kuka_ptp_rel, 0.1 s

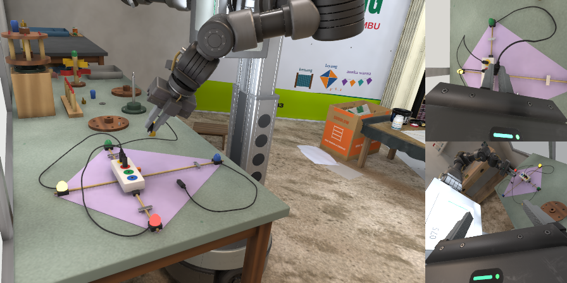R joints 85 56 -54 144 -41 21 -47, 328 -86 429, -9 91 -41, 91 -9 -41, 110. L joints 93 87 -111 123 -41 -2 -157, 424 408 135, 40 -40 -82, -89 4 -45, 12. Torso joints 762. Camera 599 1159 431, -38 -83 -40, -92 39 8

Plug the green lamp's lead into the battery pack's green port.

L: PTP_REL {A1 -0.84, A2 0.63, A3 -0.30, A4 -1.37, A5 2.95, A6 1.72, A7 1.56}
L: GRIP(0.0)
